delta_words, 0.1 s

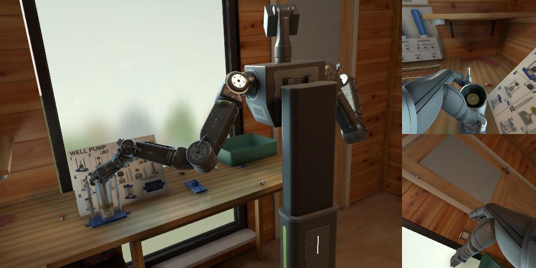R 607 184 1727, -87 -12 48, 46 16 87, 81, tips 13 -10 103, 18 89 104, 3 90 105, -11 90 102, -24 88 86. L -442 472 1171, -38 79 48, 78 -1 63, 63, tips 13 -2 105, 20 -77 106, 5 -78 105, -9 -35 49, -19 -34 45. Base. Camera 656, -2 26 97, 100 8 0

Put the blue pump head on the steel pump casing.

R right 0 L right 5 up 6 near 7 open 1t500500500i500500500m500500500r500501504l501501503
